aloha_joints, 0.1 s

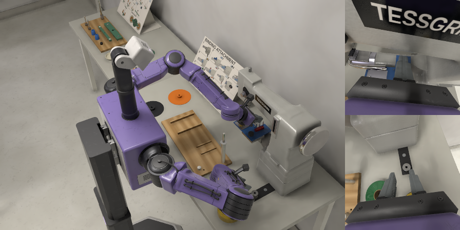R joints 96 59 42 129 -5 64 86, 455 -224 117, 64 3 -77, 4 -100 0, 34. L joints 100 8 64 85 26 73 77, 646 -25 268, 78 0 -63, 0 -100 0, 0. Torso joints 826. Base. Camera -204 -1096 1627, 26 67 -70, 91 -42 -6
[1.750, 0.141, 1.123, 1.477, 0.456, 1.281, 1.346, 0.00, 1.679, 1.036, 0.725, 2.251, -0.081, 1.122, 1.508, 0.37, 0.826, 0.000, 0.000, 0.000]

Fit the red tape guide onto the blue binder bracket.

[1.749, 0.156, 1.121, 1.496, 0.433, 1.256, 1.354, 0.01, 1.678, 1.036, 0.725, 2.251, -0.081, 1.123, 1.508, 0.37, 0.826, 0.000, 0.000, 0.000]
